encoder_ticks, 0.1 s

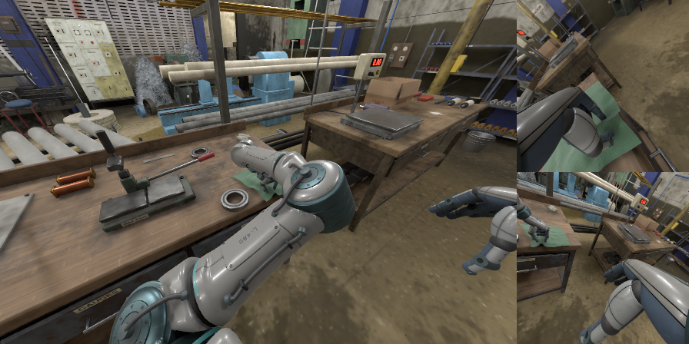R joints 134 51 81 108 90 80 -163, 474 -51 240, -10 21 -97, 90 43 0, 93, tips 15 -10 122, 21 103 119, 4 105 123, -13 105 119, -28 101 98. L joints 120 -20 -66 105 -102 88 55, 529 403 24, -1 0 -100, -98 22 1, 7, tips 15 -30 121, 15 -67 122, 7 -35 84, -8 -31 76, -18 -31 68. Torso joints 668. Camera 113 62 500, 57 57 -59, 70 -71 0
3572,2629,2971,3281,3068,2962,189,93,15,-10,122,21,103,119,4,105,123,-13,105,119,-28,101,98,3410,1817,1297,3243,885,3051,2676,7,15,-30,121,15,-67,122,7,-35,84,-8,-31,76,-18,-31,68,668

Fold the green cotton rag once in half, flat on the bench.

3572,2628,2971,3280,3068,2962,189,93,15,-10,122,21,103,119,4,105,123,-13,105,119,-28,101,98,3484,1831,1322,3231,820,3025,2713,20,15,-20,122,15,-75,123,6,-36,87,-9,-31,78,-18,-32,70,668
